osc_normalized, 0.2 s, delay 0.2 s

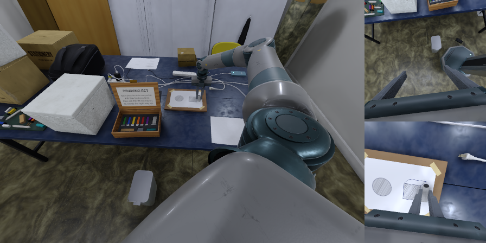R 555 -672 782, 0 0 -100, -74 -67 0, 20. L 372 415 1113, 21 -22 -95, -71 -70 0, 128. Base. Head -45 52. Camera 107 -52 1449, 44 -44 -78, -70 -71 0

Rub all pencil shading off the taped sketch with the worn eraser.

[0.312, 0.276, -0.004, 0.000, 0.000, 0.000, 0.79, 0.003, 0.001, -0.001, 0.000, 0.000, 0.000, -1.00, 0.000, 0.000, 0.000, 0.000, 0.000]
